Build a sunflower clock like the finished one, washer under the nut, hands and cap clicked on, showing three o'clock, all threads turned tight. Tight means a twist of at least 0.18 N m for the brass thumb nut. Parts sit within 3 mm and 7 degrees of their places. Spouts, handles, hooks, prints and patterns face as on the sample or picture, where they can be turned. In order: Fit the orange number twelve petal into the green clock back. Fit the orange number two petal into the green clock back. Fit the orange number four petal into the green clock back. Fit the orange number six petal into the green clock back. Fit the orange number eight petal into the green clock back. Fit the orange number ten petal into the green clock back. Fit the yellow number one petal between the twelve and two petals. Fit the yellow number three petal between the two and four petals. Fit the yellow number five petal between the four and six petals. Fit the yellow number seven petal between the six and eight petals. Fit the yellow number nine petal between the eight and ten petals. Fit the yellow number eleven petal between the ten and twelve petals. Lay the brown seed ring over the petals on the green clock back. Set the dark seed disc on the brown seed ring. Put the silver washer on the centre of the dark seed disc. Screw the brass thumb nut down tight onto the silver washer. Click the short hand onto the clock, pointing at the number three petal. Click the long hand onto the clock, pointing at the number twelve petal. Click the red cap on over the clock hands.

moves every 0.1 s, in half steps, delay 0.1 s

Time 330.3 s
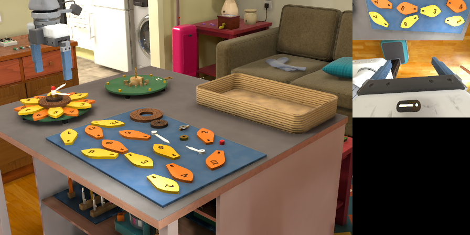C521 R420584553500600501576501435110e335490566

hold
R500496500
R500492500
R501486502
R501482504500498500500
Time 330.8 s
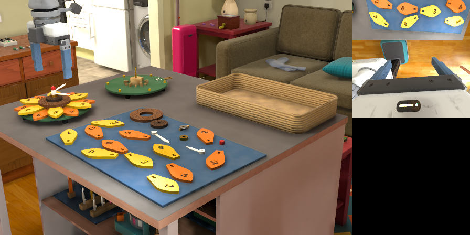C521 R420582553500600501576501435110e335490566

R503488516500492500500
R503500532500484500460
R507516550500476500460
R509530566500468500465
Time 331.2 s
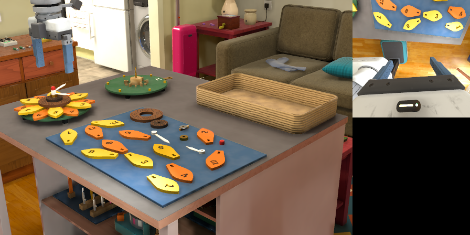C521 R420581558500600501581500442096e334490567

R513540578500462500500
R514544583500460500500
R512548584500458500500
R513552586500458500500
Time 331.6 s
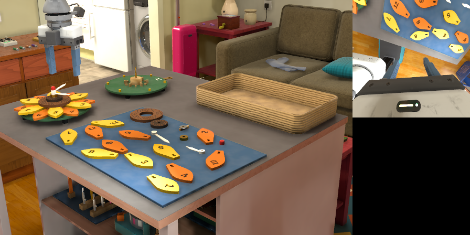C521 R423590575499600500594500467066e339490568

R513556586502458499500
R513558586502458499500
R512558584502458499500
R513560586502458499500
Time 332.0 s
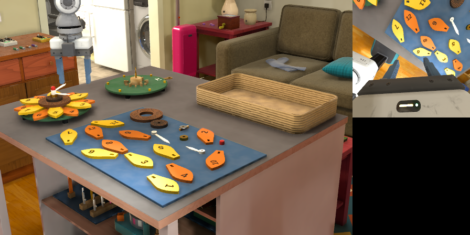C521 R425602593499600500600501498066e349492573

R513562586502458499500
R512562584500460500500
R513560578500462500500
R510558570502466499500
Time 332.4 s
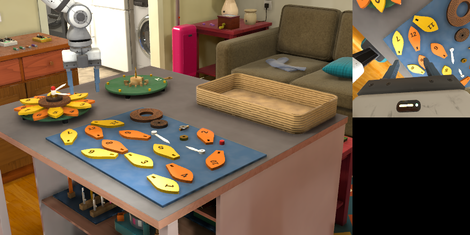C521 R428615611499600499596501528066e361497582

R507556552502474499500
R506554534501482498500
R504552520501490498500
R500548508
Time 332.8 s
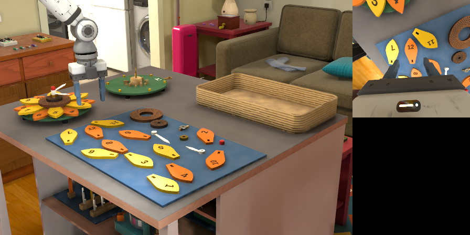C521 R429627621500600500589500545066e371502590

R501544502
R499542498
R499536498
R500532500
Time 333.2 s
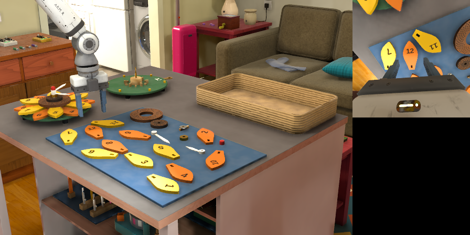C521 R429637622500600500589500545066e377506594

R500526500
R500520500
R500514500
R500510500
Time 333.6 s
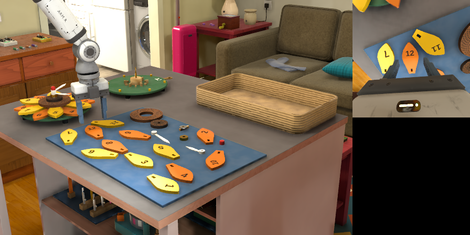C521 R429642622500600500589500545066e380509595

hold
hold
R498500499
hold
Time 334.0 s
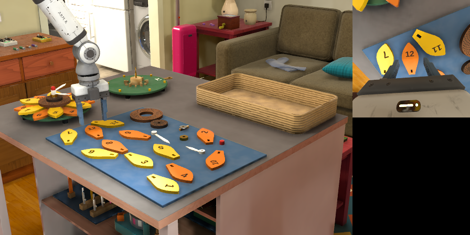C521 R429643622500600500589500545066e381510596

R500500500
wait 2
R500502500
R499508496
R500514494
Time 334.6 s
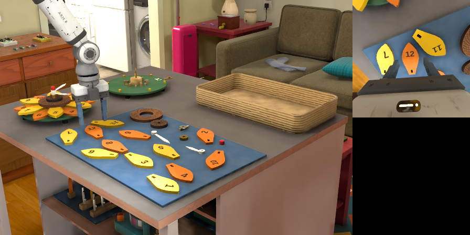C521 R429643622500600500589500545066e381510596

R500524494
R501530496501498502500
R501528496
R501520498500500500500
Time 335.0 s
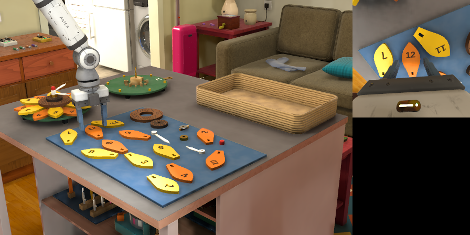C521 R429648621500600500589500546066e384513597

R500510500
R498504501
hold
R500500500500500500460
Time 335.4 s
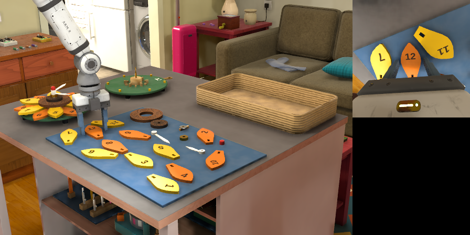C521 R429651620500600500589500546066e386514597

R500500500500500500460
R500500500500500500460
R500500500500500500460
R500500500500500500490
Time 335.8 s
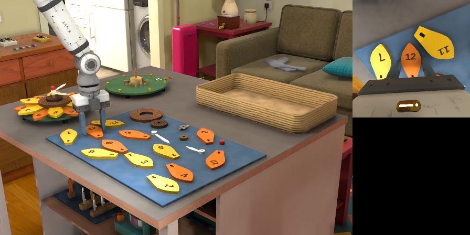C521 R429651620500600500589500546052e386514598

R500498500500500500490
R500498500500500500490
R500500500500500500490
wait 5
R500494500
R500482500e500482500
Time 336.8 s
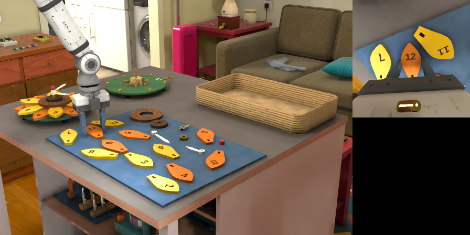C521 R429651620500600500589500546052e386514598

R499464498e500464500
R499454498e499454498
R500450500e495454497
R500452500e496456499
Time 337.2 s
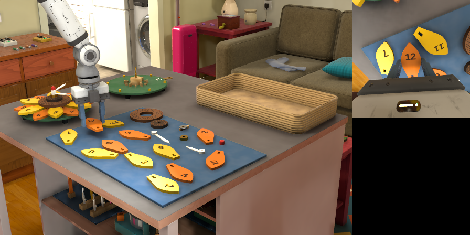C521 R429643620500600500589500546052e385508597

R500462500e502460501
R500476500e507470504
hold
hold
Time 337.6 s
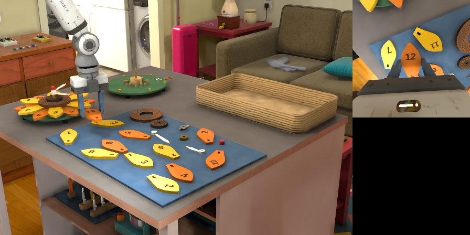C521 R430636620500600500589500546052e386499597

hold
hold
hold
B502500500
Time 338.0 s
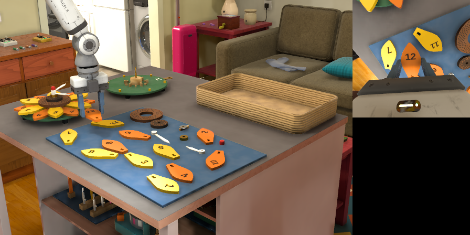C521 R430636620500600500589500546052e386499597

B507500499
B515500498
B523500496
B530500494
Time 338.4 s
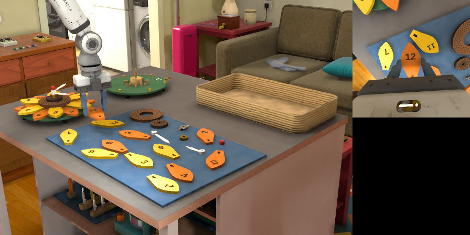C521 R432636624500600500589500546052e388499600

B536500492
B541499490
B545499489
B547499489
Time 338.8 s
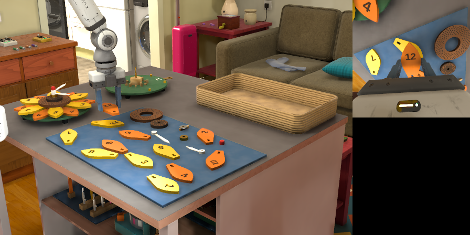C521 R444636634500600500590500544052e398499611

B546498490
B545498491
B542498494
B537498497
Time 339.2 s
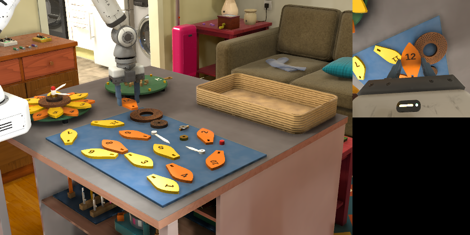C521 R458636646500600500591500542052e412499624

B531497499
B523497501
B515496504
hold
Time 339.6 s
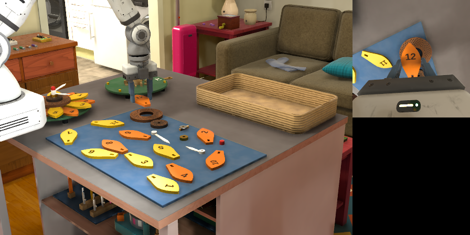C521 R468636653500600500592500540052e422499632

hold
hold
hold
hold
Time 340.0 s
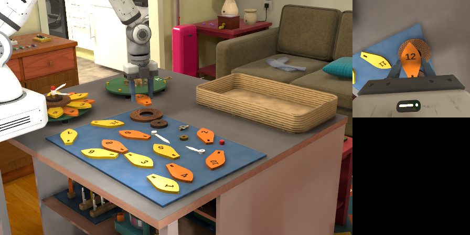C521 R468636654500600500591500541052e423499634

hold
hold
R500490500 B500500500
R501478502500502500500
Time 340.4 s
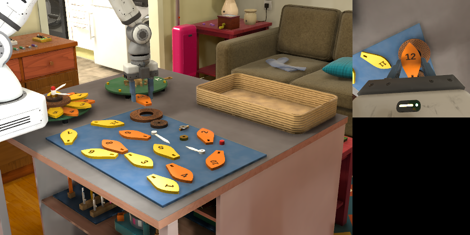C521 R468636654500600500591500541052e423499634

R500462513500506500500
R502452529500512500500
R505450553500522500500
R508458575500532500500
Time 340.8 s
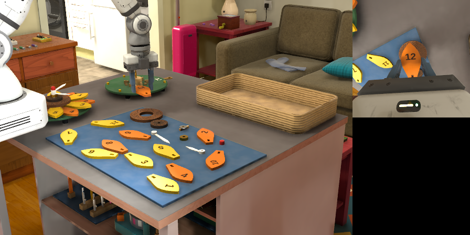C521 R468628658500600500594500534052e419496633

R509474593500540500500
R508488606500544500500
R510496612502546499500
R510500612502548499500
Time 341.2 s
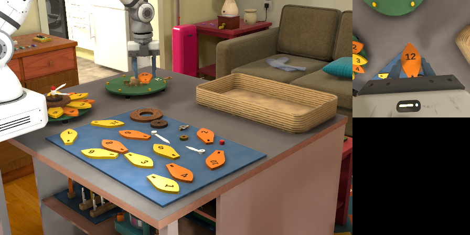C521 R470623679500600499600500505052e416497641

R510500610502550499500
R510500612502548499500
R510500612502548499500
R510500612502548499500
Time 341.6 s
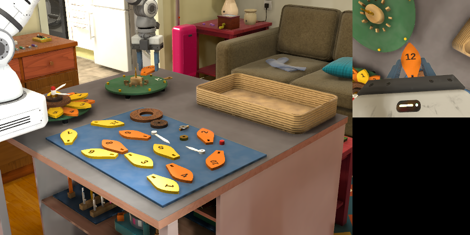C521 R472623703500600500595500469052e418505654

R510500612502548499500
R510500610500550500500
R510500610500550500500
R511502607502546499500
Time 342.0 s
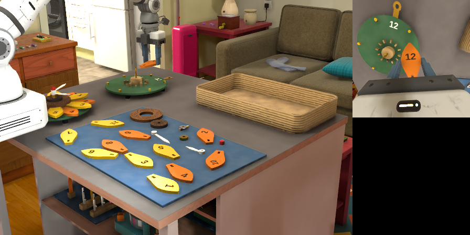C521 R474623727500600499578500437052e419517666

R510510597502542499500
R508520585502538499500
R506536561502526499500
R504546536502516499500
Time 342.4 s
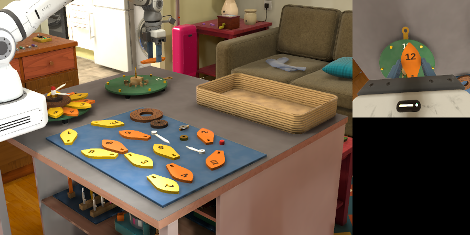C521 R476626747500600499556500417052e421535678

R503550516502508499500
R500548506
R499536502
R500524500
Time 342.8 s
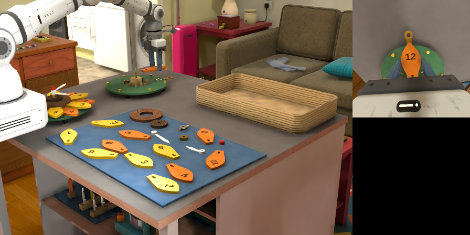C521 R476637751500600500551500414052e423546682

R500512500
hold
hold
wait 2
R500506500
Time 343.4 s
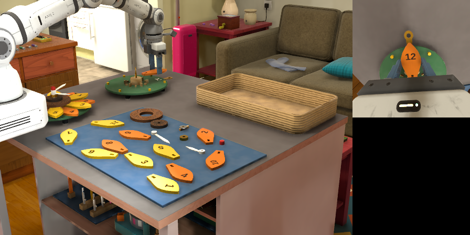C521 R477639751500600500551500414052e423548682

R498514501
R496520501
R498522501
R499520498
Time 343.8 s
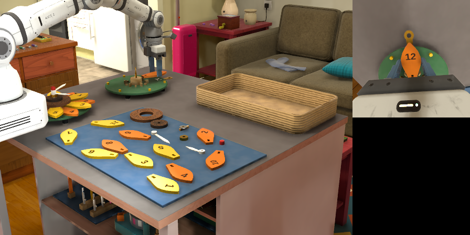C521 R476642751500600500551500414052e423549683

R499518498
R500516500
R500512500499500498514
R500508500
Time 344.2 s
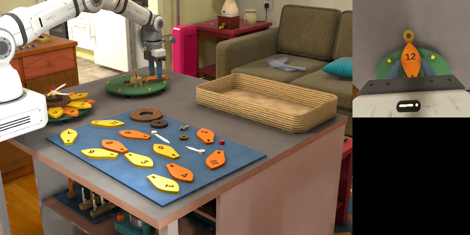C521 R476646751500600500551500414052e423552683

hold
hold
hold
hold
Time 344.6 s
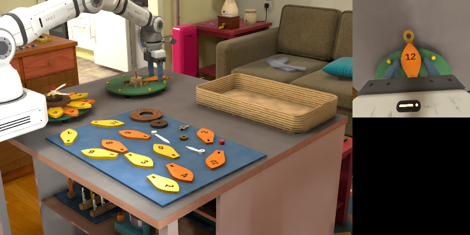C521 R476647751501600500551500414066e423552684

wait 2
R500492500
R499482498
R501472496500498500500
R503468489
R509470472500494500500
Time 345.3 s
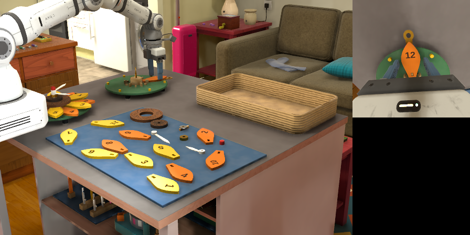C521 R476644751500600500552499415066e423550683

R513478452500488500500
R523488429500484500500
R528496410500480500500
R530500397500476500500
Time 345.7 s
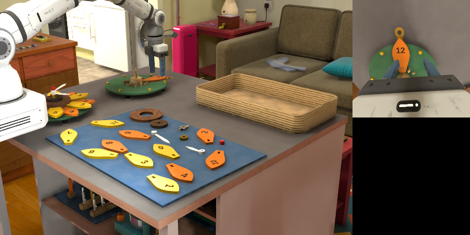C521 R479639741501600500558500419066e425540678

R531498393500476500500
R533498392498476501500
R533498392498476501500
R531500393498476501500
